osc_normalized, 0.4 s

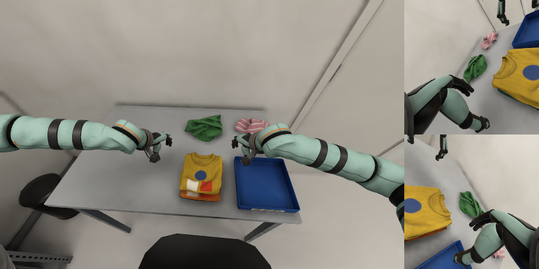R 441 -104 161, 0 0 -100, 91 42 0, 59, tips 13 4 104, 18 75 106, 3 75 105. L 430 180 161, 0 0 -100, -94 33 0, 59, tips 13 -4 104, 18 -75 105, 3 -75 105. Base. Camera 109 7 629, 66 6 -75, 8 -100 -1

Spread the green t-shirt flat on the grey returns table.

[0.065, -0.064, 0.004, 0.005, 0.005, -0.009, -0.46, 0.000, 0.000, 0.000, 0.000, 0.000, 0.000, 0.000, 0.000, 0.000, 0.054, 0.071, 0.008, 0.000, 0.000, 0.000, -0.45, 0.000, 0.000, 0.000, 0.000, 0.000, 0.000, 0.000, 0.000, 0.000, 0.000, 0.000, 0.000]
